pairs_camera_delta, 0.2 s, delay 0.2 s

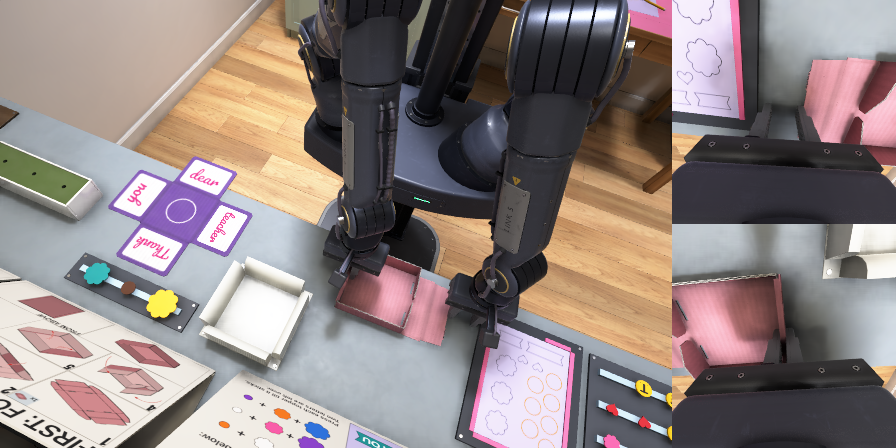R 28 97 796, -9 51 86, -93 -35 11, 6. L 251 182 769, -6 52 85, -93 -33 14, 34. Base. Camera 745, 9 -51 -86

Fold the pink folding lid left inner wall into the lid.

R: position x=+0 y=+2 z=+2 rotation rx=-0.3 ry=-0.1 rz=-0.2 grip=-6 | L: position x=-7 y=-9 z=-9 rotation rx=+5.2 ry=-10.7 rz=+7.0 grip=+1 | base forward=+0 left=+0 turn_left=+0.0
